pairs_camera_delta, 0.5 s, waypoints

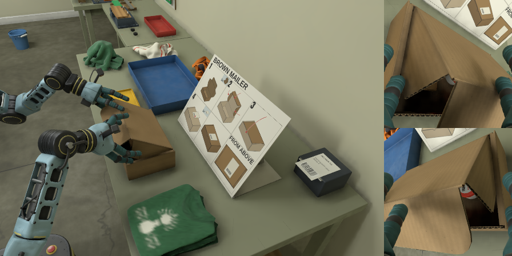R -193 26 853, 53 -5 85, 35 92 -16, 104, tips 19 -60 131, 19 60 131, -19 70 128, -19 -53 133. L -248 -75 1002, 86 42 28, 35 -11 -93, 104, tips 18 60 131, 19 -60 131, -19 -55 132, -19 61 131. Base. Camera 1579, 2 -77 -64

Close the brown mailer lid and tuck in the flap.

R: position x=-69 y=-21 z=+3 rotation rx=-21.6 ry=+5.0 rz=-4.4 grip=+1 thumb thumb_x=+0 thumb_y=+0 thumb_z=+0 middle middle_x=+0 middle_y=-10 middle_z=+3 ring ring_x=+0 ring_y=-7 ring_z=-2 | L: position x=+1 y=+4 z=+4 rotation rx=+0.6 ry=+0.1 rz=+0.4 grip=+1 thumb thumb_x=+0 thumb_y=+0 thumb_z=+0 middle middle_x=+0 middle_y=-22 middle_z=-8 ring ring_x=+0 ring_y=-1 ring_z=+0 | base forward=+0 left=+0 turn_left=+0.0
